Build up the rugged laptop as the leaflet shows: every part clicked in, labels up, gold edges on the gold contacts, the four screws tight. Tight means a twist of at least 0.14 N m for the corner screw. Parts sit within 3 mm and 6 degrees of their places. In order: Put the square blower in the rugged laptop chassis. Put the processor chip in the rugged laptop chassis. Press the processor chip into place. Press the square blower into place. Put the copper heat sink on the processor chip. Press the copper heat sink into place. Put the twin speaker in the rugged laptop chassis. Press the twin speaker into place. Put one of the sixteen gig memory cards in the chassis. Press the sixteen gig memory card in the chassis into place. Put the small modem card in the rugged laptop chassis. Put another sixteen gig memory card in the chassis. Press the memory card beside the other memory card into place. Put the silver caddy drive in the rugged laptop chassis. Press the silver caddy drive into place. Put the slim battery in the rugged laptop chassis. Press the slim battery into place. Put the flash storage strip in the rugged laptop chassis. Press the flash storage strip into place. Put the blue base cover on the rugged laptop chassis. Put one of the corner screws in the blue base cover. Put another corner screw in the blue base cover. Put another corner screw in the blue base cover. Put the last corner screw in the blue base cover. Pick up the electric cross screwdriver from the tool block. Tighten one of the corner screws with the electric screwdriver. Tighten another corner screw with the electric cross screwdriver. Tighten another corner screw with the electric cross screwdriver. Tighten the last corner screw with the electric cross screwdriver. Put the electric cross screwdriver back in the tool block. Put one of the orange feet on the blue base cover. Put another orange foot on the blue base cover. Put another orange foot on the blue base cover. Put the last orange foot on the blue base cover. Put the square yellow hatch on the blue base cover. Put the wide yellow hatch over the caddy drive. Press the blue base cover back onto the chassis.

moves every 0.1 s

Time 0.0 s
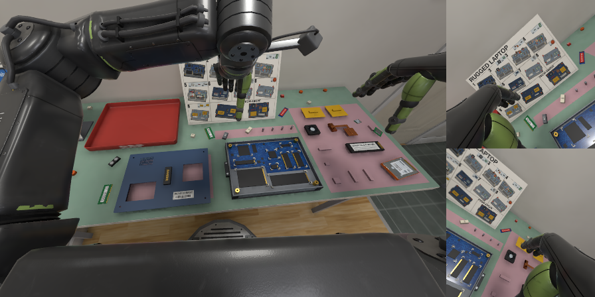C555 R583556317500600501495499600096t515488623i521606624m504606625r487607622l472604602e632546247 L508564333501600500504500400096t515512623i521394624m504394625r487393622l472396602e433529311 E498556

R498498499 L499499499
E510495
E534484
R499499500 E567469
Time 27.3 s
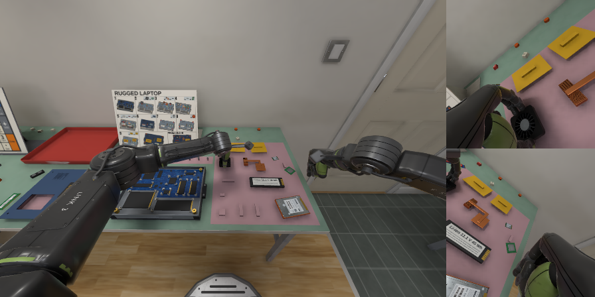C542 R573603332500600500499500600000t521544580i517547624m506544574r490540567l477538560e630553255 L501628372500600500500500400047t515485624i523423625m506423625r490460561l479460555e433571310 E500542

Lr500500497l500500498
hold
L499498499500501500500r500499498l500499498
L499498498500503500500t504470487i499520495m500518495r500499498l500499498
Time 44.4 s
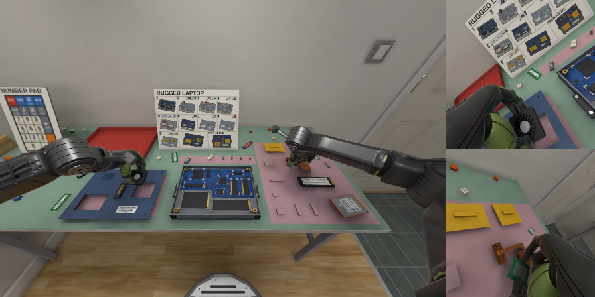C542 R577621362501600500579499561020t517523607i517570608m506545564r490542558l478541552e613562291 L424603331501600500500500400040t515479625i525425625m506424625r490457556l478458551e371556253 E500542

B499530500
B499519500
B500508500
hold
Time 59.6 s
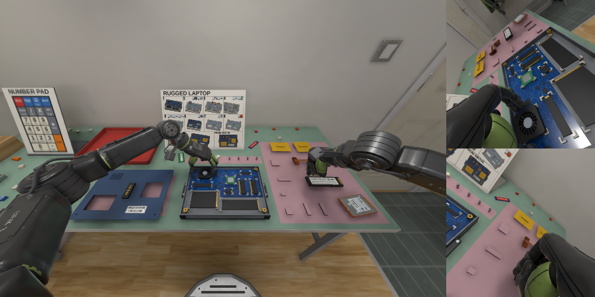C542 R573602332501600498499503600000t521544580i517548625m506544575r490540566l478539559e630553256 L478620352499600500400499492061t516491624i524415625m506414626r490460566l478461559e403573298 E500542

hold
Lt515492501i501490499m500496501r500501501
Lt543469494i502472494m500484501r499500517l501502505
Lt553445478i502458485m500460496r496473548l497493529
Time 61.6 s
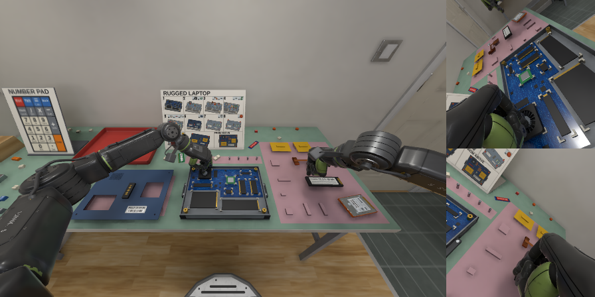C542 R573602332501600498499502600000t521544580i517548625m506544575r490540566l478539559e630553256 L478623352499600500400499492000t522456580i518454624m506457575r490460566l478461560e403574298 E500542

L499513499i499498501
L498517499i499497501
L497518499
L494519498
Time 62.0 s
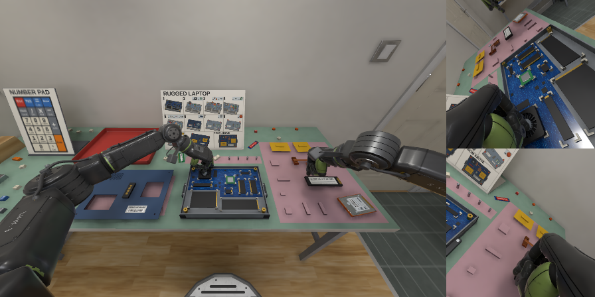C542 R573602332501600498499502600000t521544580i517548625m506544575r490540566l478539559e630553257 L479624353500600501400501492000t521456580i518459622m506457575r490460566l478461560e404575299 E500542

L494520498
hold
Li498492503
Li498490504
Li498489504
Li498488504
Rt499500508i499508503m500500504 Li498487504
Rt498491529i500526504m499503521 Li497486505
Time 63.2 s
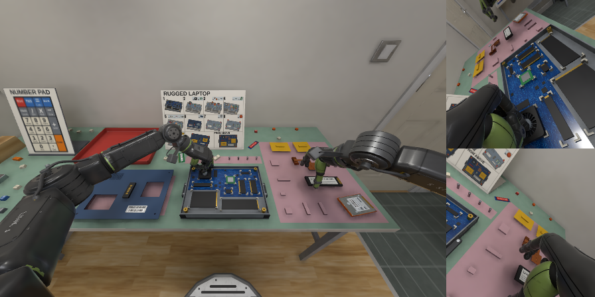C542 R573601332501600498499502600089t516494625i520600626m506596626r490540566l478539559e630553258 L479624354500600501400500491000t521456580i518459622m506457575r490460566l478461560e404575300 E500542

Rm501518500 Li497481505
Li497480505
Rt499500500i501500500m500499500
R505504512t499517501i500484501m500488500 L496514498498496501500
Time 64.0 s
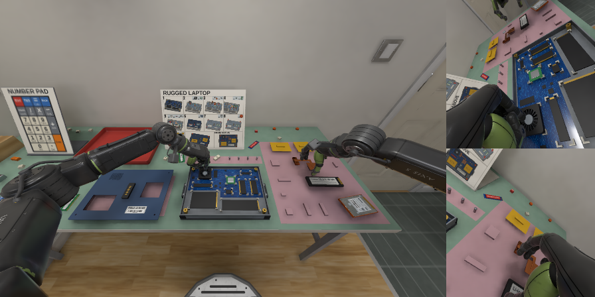C542 R581608348501600498498502600060t515511624i524584625m506586625r490540566l478539559e628555262 L475618351499600499406499466000t521456580i515437628m506457575r490460566l478461560e399572295 E500542

R520513538502500501500t500515500i500488500m500488500 L468479485501475501500i502511498
R520513538t500511500i500488500m500488500 L461485483500474500500i502514497
R520514539502500500500t500509500i500488500m500488500 L460487483500473500500
R519515538t500507500i500493500m500488500 L460488484500473500500e472487469
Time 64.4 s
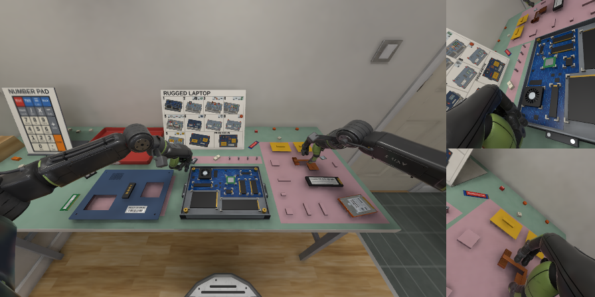C542 R590615366500600499498501600030t515525624i524568625m506571625r490540566l478539559e624557271 L459612345499600499426499433000t521456580i517451625m506457574r490460566l478461560e384567283 E500542

R518516536t500502500i500495500m500495500 L460488484500473501500e475487469
R513512526502499500500t500503500m500495500 L461488484500473501500i500501500e478487470
R506505511m500499499e495502509 L461488484500473500500e481491469
R501499501501500500500t501506499i499496499m500496499r500500497l501501498e499497502 L461487483500473500500e483492469
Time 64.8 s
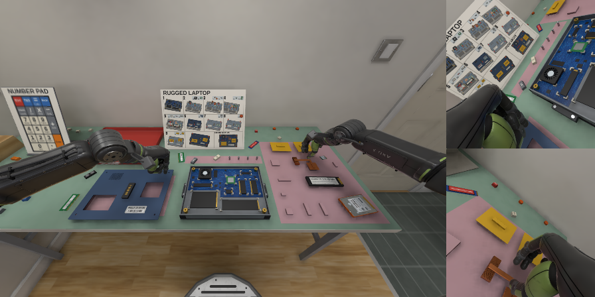C542 R595619374500600500497500600022t515529624i524565625m506566625r490540566l478539559e620559278 L442607338499600499458499409000t521456580i517452625m506457574r490460566l478461560e374562269 E500542

Rt500501500i500498500m500499500r501500500l501500500 L460487482500473501500
Rt501505499i500497500m500497500r500500499l500500499 L460487484500473501500
Rt500498501i500502501m500501501r500500502l500500501 L461488485500473500500
Ri500502500m500501500l500500501 L471491488500480500500
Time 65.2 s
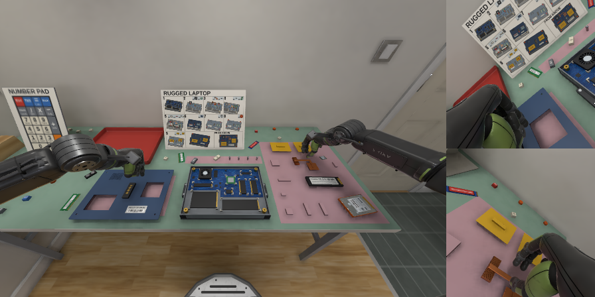C542 R594619375500600500497500600018t515531624i523563626m506564625r490540566l479539559e620559278 L426602331499600499497499400000t521456580i517452625m506457574r490460566l478461560e369558256 E500542

Rr500500501 L487495494
Rt500499500 L498499498499499501500
hold
hold
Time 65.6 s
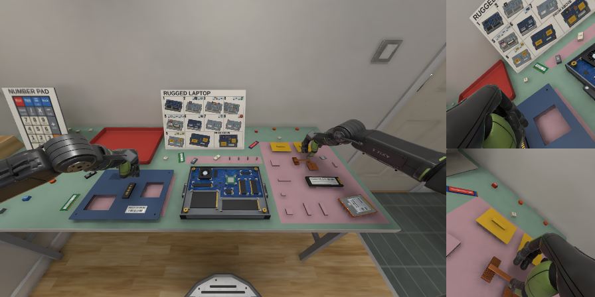C542 R594619375500600500497500600021t515529625i523565625m506565625r490540566l479539560e620559278 L424601330499600498500498400000t521456580i517452625m506457575r490460566l478461560e368557254 E500542

hold
R498507499
R497515499
R496518499 L500499500
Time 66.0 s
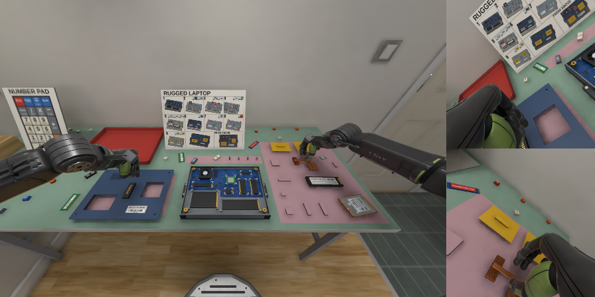C542 R594624375500600500497500600021t515529624i524565625m506565625r490540566l479539560e619560279 L424601330499600498500498400000t521456580i517452625m506457575r490460566l478461560e368557254 E500542

R497516499
R499513499
R500510499
R500505499
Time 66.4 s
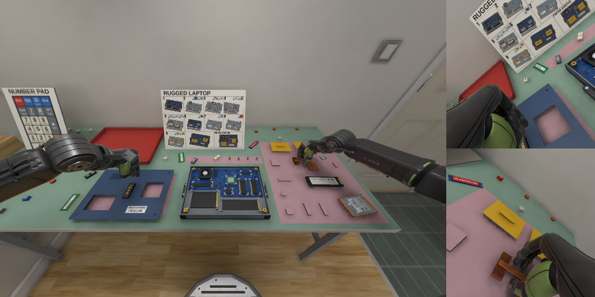C542 R593629374500600500497500600021t515529624i524565625m506565625r490540566l479539560e619562280 L424601330499600498500498400000t521456580i517452625m506457575r490460566l478461560e368557254 E500542

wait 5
R500498500
hold
hold
hold
Rt500505500i500495500m500496500
hold
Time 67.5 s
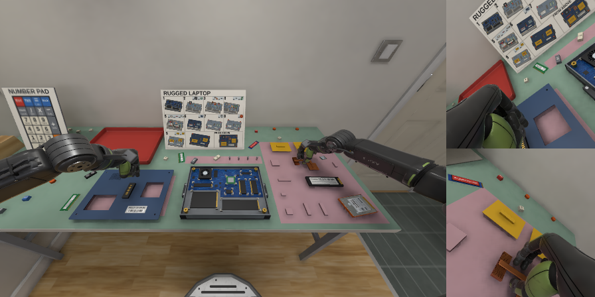C542 R593629375500600500497500600016t515531625i524562625m506563625r490540566l479539560e618563280 L424601330499600498500498400000t521456580i517452625m506457575r490460566l478461560e368557254 E500542

Rt500505500i500495500m500496500
Rt500505500i500495500m500495500
Rt500505500i500495500
Rt500503500i500495500m500495500
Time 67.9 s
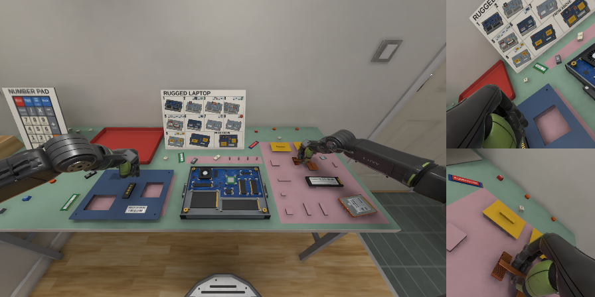C542 R593629375500600500497500600008t515535625i524558626m506558625r490540566l479539560e618563280 L424601330499600498500498400000t521456580i517452625m506457574r490460566l478461560e368557254 E500542

Rt500502499i500498499m500499500
Rt500507498i499497499m500498499r500500499l500500499
Rt501512496i499496498m500497498r500500497l500500497
Rt501514496i499494498m500495498l501500497
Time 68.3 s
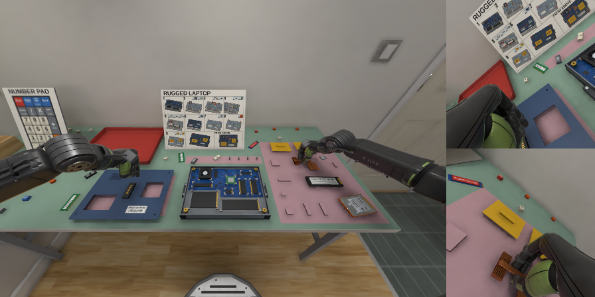C542 R593629375500600500497500600006t515536625i524557626m506558625r490540564l478539558e618563280 L424601330499600498500498400000t521456580i517452625m506457575r490460566l478461560e368557254 E500542

Rr500500497l501501497
Ri499493498m499494498r500500497l501501497
Rm499494497
Rr500500497l500500498
hold
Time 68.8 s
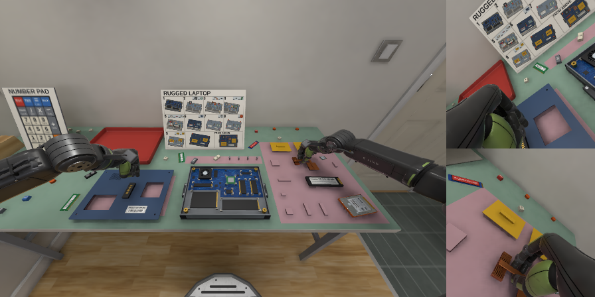C542 R593629375500600500497500600005t515537625i524557626m506557625r490540560l479540554e618563280 L424601330499600498500498400000t521456580i517452625m506457575r490460566l478461560e368557254 E500542

R500497499r500501497l500501498
R500493499
R498483499
R496472498t502513496m500495498r500501498l500501499
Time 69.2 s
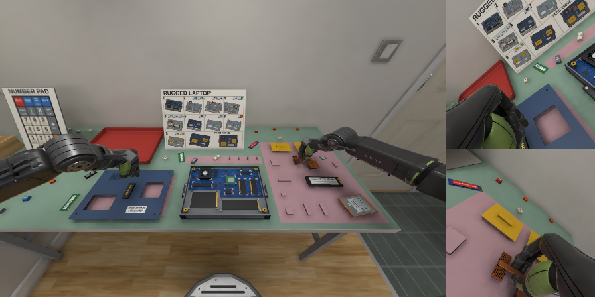C542 R592625375500600500497500600006t515536625i524557626m506557625r490541558l479541552e619562279 L424601330499600498500498400000t521456580i517452625m506457574r490460566l478461560e368557254 E500542

R485470496
R469477492
R455486490r499501499l500500499
R450494488
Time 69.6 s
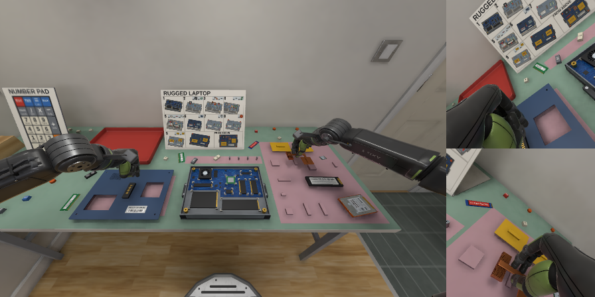C542 R578617371500600500497500600006t515537625i524557626m506557625r490542556l478542551e619559280 L424601330499600498500498400000t521456580i517452625m506457575r490460566l478461560e368557254 E500542

R449498488
R449500488
R449499488
R449499488e481500521
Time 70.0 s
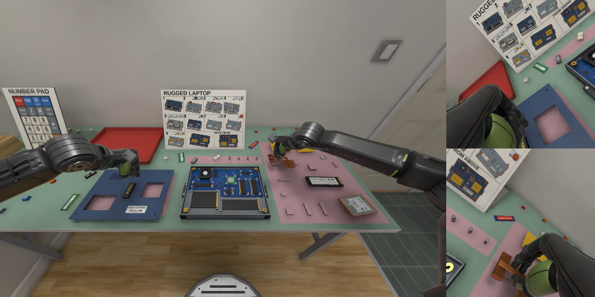C542 R556617366500600500497500600006t515537625i524557626m506557625r490543556l478542551e613559287 L424601330499600498500498400000t521456580i517452625m506457575r490460566l478461560e368557254 E500542

R448499487e479499522
R449499487500500499500
R450499488
R449498488
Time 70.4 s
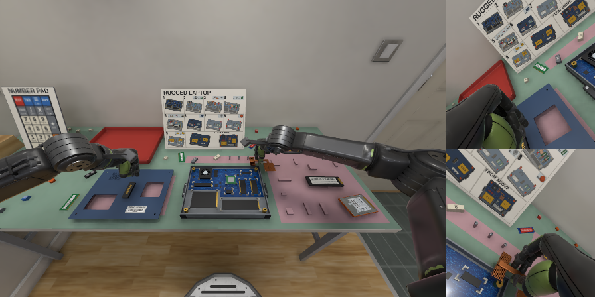C542 R534616361500600500497500600006t515537625i524557626m506557625r490543556l478542551e603559296 L424601330499600498500498400000t521456580i517452625m506457574r490460566l478461560e368557254 E500542

R449499487
R449500488
R449500488
R449499488
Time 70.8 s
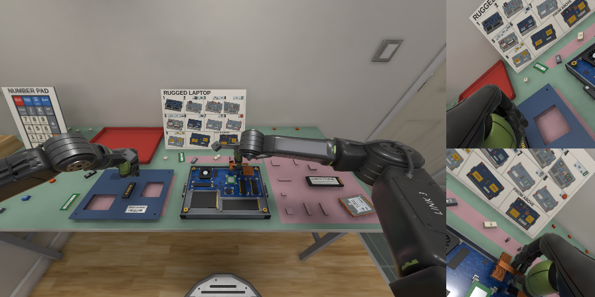C542 R511616355500600500497500600006t515537625i524557626m506557625r490543556l478542551e588561306 L424601330499600498500498400000t521456580i517452625m506457575r490460566l478461560e368557254 E500542

R454503488
R462512490
R474514493
R489507497
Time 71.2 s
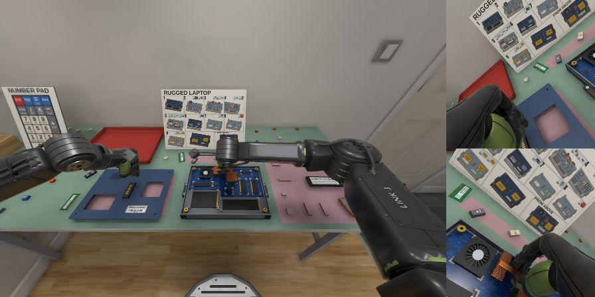C542 R497621352500600500497500600006t515537625i524557626m506557625r490543556l478542551e574563310 L424601330499600498500498400000t521456580i517452625m506457574r490460566l478461560e369557254 E500542

hold
hold
hold
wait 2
R501499499
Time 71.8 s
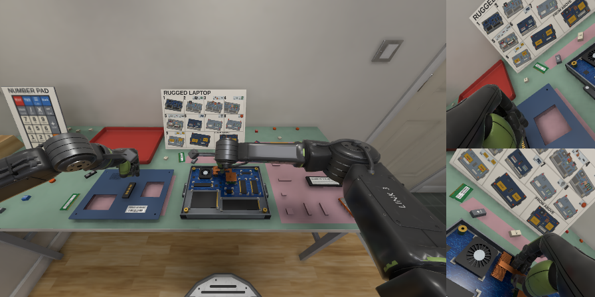C542 R497621352500600500497500600006t515537625i524557626m506557625r490543556l478542551e573564310 L424601330499600498500498400000t521456580i517452625m506457575r490460566l478461560e369557254 E500542

R502499499
hold
hold
hold
R500501499500501500500
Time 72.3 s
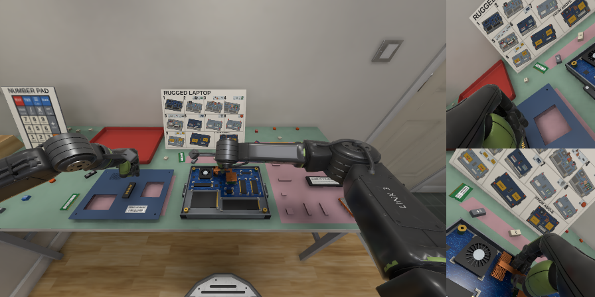C542 R497621352500600500497500600006t515537625i524557626m506557625r490543556l478542551e574564310 L424601330499600498500498400000t521456580i517452625m506457575r490460566l478461560e369557254 E500542

R501504499500502500500
R501505500
R501504500500501500500
hold
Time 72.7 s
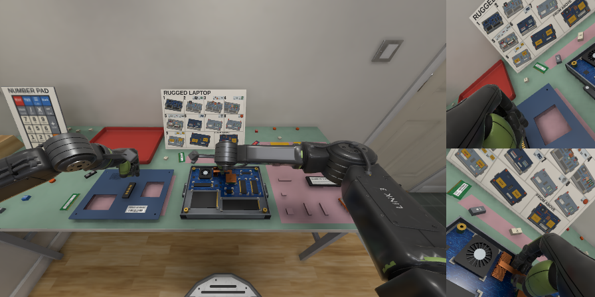C542 R497623352500600500499500600006t515537625i524557626m506557625r490543556l478542551e573565310 L424601330499600498500498400000t521456580i517452625m506457575r490460566l478461560e369557254 E500542

hold
hold
R501500499
R501501499
R502502500500501500500
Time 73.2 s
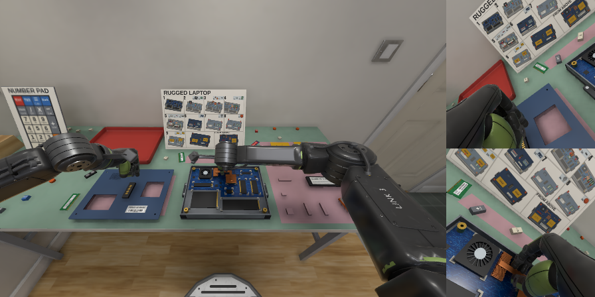C542 R497624352500600500500500600006t515537625i524557626m506557625r490543556l478542551e573565310 L424601330499600498500498400000t521456580i517452625m506457575r490460566l478461560e369557254 E500542

R501503500
R501503499
R501502499
R501502499
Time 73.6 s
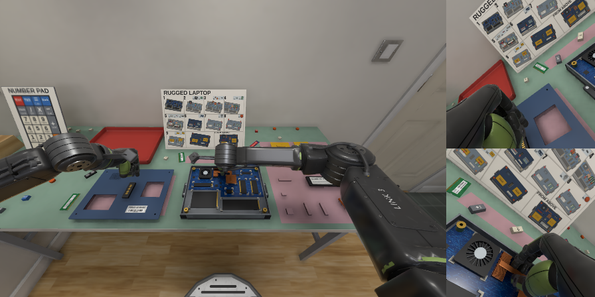C542 R497625352500600500500500600005t515537625i524557626m506557625r490543556l478542551e572566310 L424601330499600498500498400000t521456580i517452625m506457574r490460566l478461560e369557254 E500542

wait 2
R501500499t501510497i499495498m500496498
Rt500503499i500498499m500499499
R501499499t500499500i500501500m500501500
R501498498t500497500i500503500m500503500
R503494496t500495500i500505500m500505500
